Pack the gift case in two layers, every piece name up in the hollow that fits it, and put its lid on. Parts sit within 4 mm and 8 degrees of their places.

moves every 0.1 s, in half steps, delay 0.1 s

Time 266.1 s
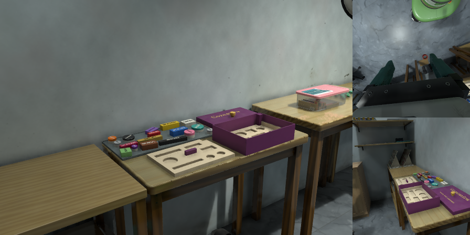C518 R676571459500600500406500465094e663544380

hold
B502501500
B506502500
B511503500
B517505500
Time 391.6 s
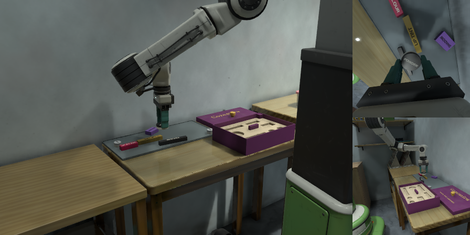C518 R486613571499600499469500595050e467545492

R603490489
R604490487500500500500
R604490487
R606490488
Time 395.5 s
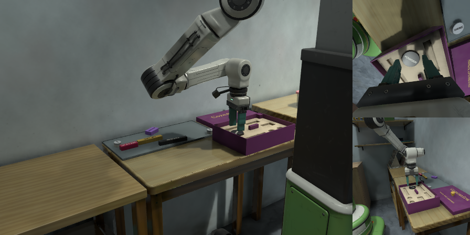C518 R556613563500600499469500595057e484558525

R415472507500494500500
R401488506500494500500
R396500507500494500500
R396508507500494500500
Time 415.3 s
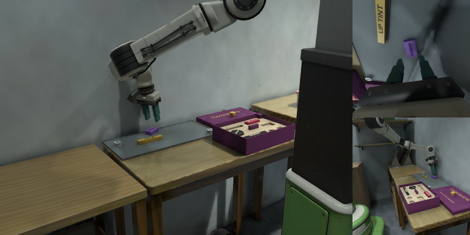C518 R472616598513597518415501553042e463537508

hold
hold
R500524500
R498548499e510516508
R499554497
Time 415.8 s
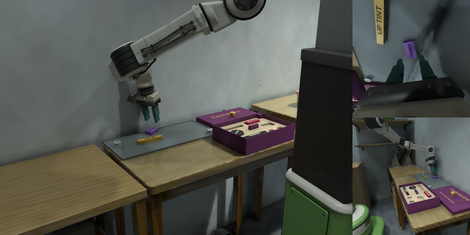C518 R471620598512597519415501553042e464539509

R499544497
R500526500
hold
hold
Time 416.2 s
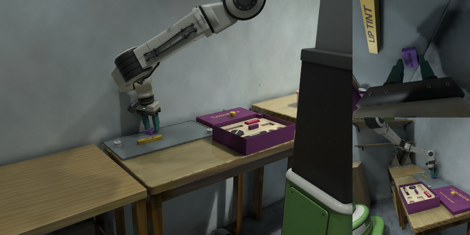C518 R471627598513597519415501553042e466542510

hold
R501498498499500502487
hold
R500500500
hold
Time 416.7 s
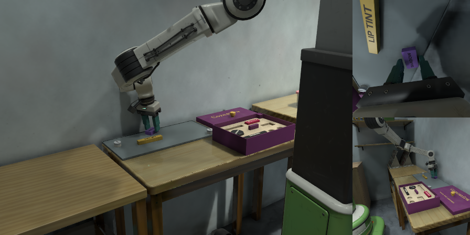C518 R471627598512598518415500553042e466541510

hold
hold
R502488501
R504468501501500498500
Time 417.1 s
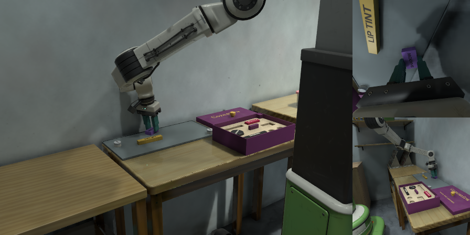C518 R471627598512598518415500553032e466541510

R515450499501502498500
R537442496
R565446495498506499500
R589458493498510499500e490480503
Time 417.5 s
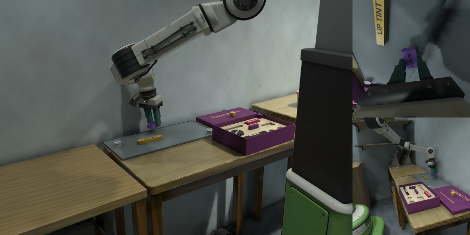C518 R475619598512597519416500554032e464538508

R603472491500512500500
R607482490500512500500
R607490490501512498500
R607492490501512498500
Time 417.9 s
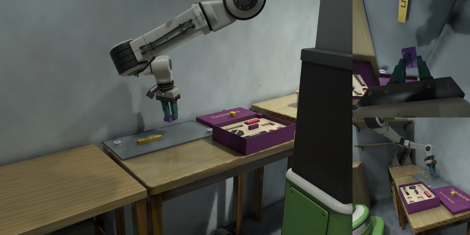C518 R498612596514598517421500561032e463537510

R609492491500512500500e511508536
R609492491500512500500e514506545
R607492490500512500500
R607494490500510500500
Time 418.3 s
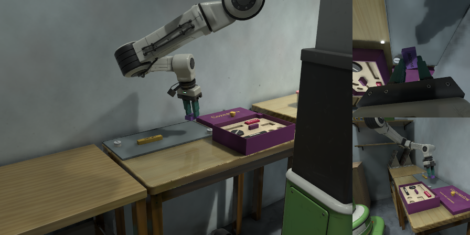C518 R518610594515597516426500567032e465538516

R609494491500510500500
R609492491498512499500
R607492490500512500500
R607492490500512500500e543516566
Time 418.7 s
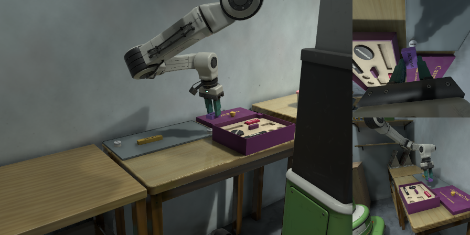C518 R541609592516598515431501573032e472542527

R607492490500512500500e549514567
R609494491500512500500e556518566
R607494490501512498500e563520562
R607492490501512498500e568518561
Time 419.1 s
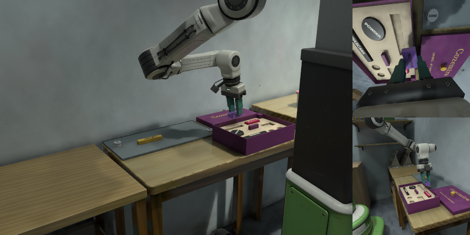C518 R567608590518598513439500579032e485547544

R607494490500510500500e572516561
R604498491502510501500
R589506493
R563516494
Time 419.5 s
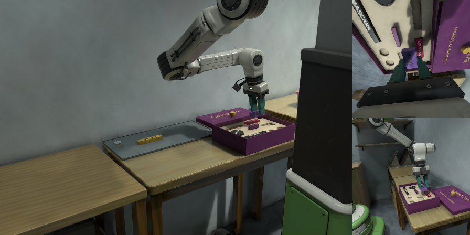C518 R589607588518598512445500584032e501550556

R535518497
R513510498501502498500
hold
R500498500500500500500
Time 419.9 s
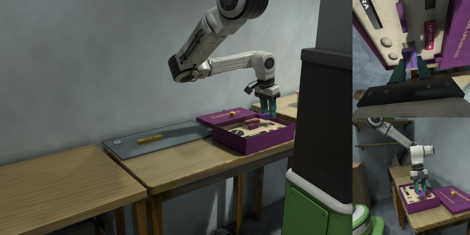C518 R596610587519597512445500584032e505552557

R500498500
hold
R500506500
R500516500
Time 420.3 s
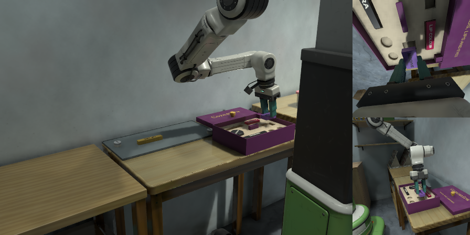C518 R596610587519597512445500584032e505552557

R500526500
R500530500
R500528500
R500522500
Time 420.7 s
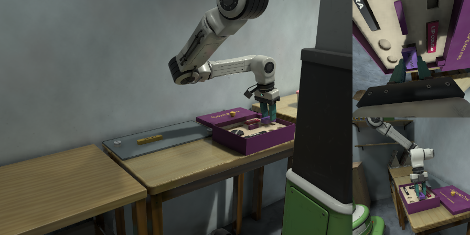C518 R596615587519597512445500584032e506554555

R500518500
R500514500
R500508500
hold
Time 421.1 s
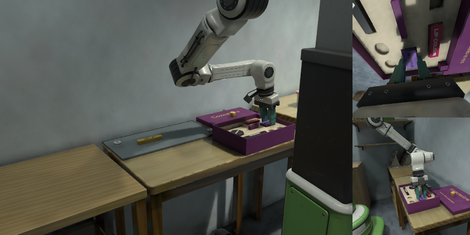C518 R596619587519597512445500584032e506556554

hold
hold
R500500500498500499510
R500500500498500499507
hold
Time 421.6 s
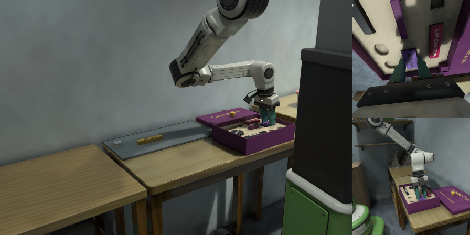C518 R596619587519597512445500584032e506556554

hold
hold
hold
R500488500
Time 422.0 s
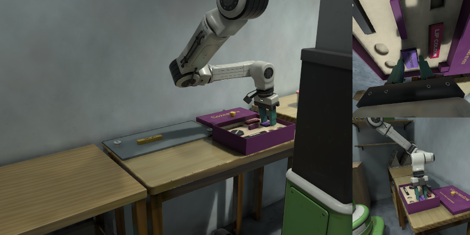C518 R596619587519597511445501584039e506556554

R500468500
R486452497e482476511
R462446493
R434452490499500502500
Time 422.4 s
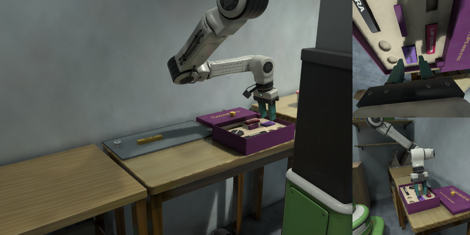C518 R594612587519597512445501584039e504553555

R412468485499500504500
R398484482496500505500
R394496483496500505500
R394502483e425468441
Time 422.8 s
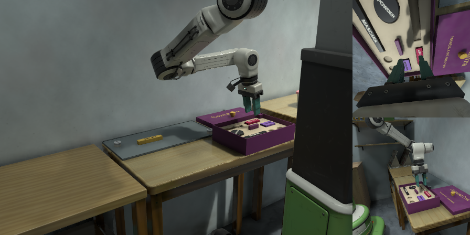C518 R572606583516598510445500584039e486546545

R394504483499500504500e428466437
R392504482496500505500
R392506482496500505500
R394506483496500505500
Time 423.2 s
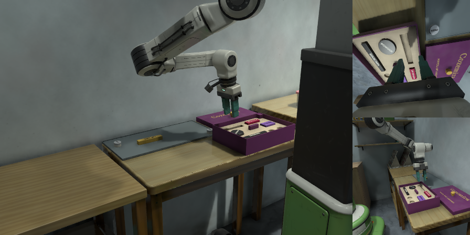C518 R552607580514599509445500584039e475541535

R394504483496500505500
R394504483
R394504483497500503500
R394506483496500505500
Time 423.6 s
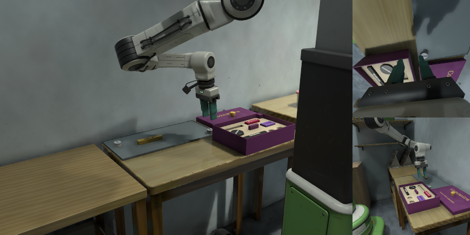C518 R529608577511599507445500584039e464534519

R394506483498500506500e473460444
R394504483499500504500
R392504482496500505500
R394504483
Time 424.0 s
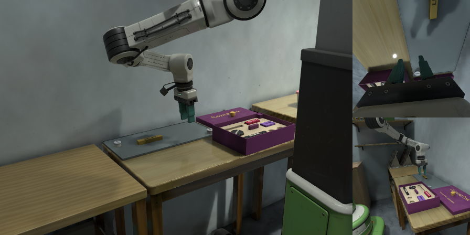C518 R506610573508600505445500584039e458526506

R394504483499500504500
R394504483498500506500
R394506483496500505500
R394506483497500503500e495478473
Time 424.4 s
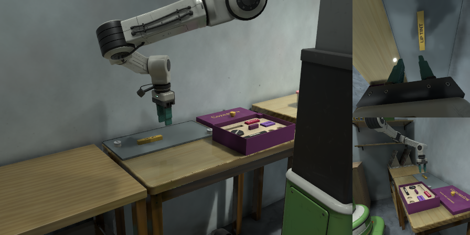C518 R481611569505600502446501584039e456520495

R394504483499500504500
R394504483498500506500
R394506483498500506500
R394506483498500506500
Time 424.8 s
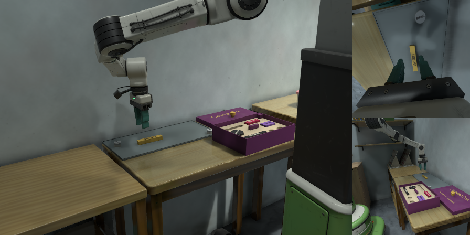C518 R461612566502600501446500584039e455518491

R398508484e500502500
R414516485e501504504
R440524490499500502500e503514510
R470522494
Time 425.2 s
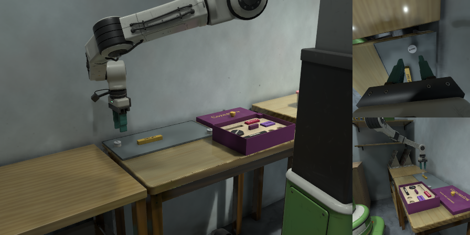C518 R440615562500600500446500584039e456519490

R488512498
hold
hold
hold
R500512500
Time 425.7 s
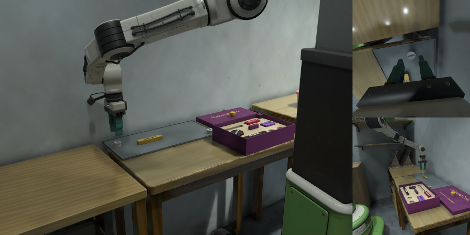C518 R438617562500600500446500584039e456521491

R500528500
R503542499
R501544498
R501536498
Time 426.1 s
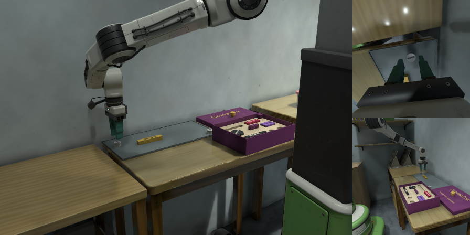C518 R438622562500600500446500584039e457524492

R500526500
R500514500
hold
hold
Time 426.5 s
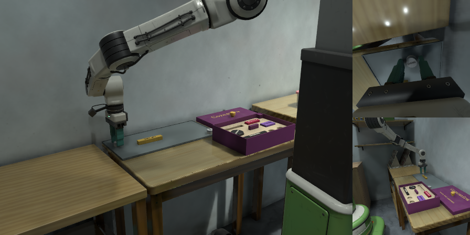C518 R438628562500600500446500584039e458528493

R500498500500500500486
hold
hold
hold
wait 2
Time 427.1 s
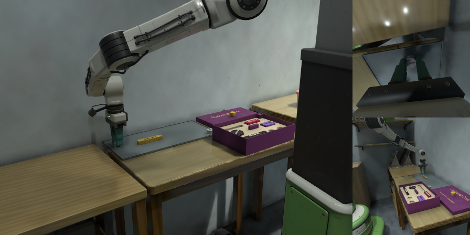C518 R438628562500600500446500584028e458528493

R500496500
R502478501
R510458501e488468492
R540448501
R569450503498500499500
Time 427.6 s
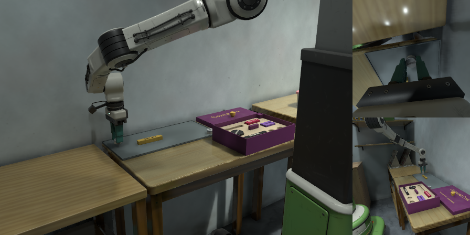C518 R439624562500600500446500584028e457525492

R592462504
R604476504e494480498
R613486505
R613490505
